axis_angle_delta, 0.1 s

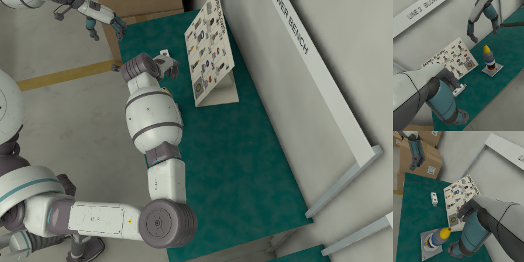R 689 -103 278, 2 -4 -100, 91 41 0, 75, tips 21 10 153, 30 105 155, 6 105 154. L 656 220 274, -1 0 -100, -80 60 0, 69, tips 22 -13 154, 30 -103 155, 6 -103 155. Base. Camera 330 -762 1340, 28 36 -89, 78 -63 -2

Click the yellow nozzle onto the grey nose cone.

right position: -1.0 -5.1 1.1; rotation: 0.63 0.73 -0.27 0.1; thumb: 0.0 0.0 0.0; index: 0.0 0.0 0.0; middle: 0.0 0.0 0.0
left position: 0.0 -0.1 0.1; rotation: 0.94 -0.35 0.00 0.1; gripper: 7.0; thumb: 0.0 0.0 0.0; index: 0.0 0.0 0.0; middle: 0.0 0.0 0.0
base: 0.0 0.0 0.0
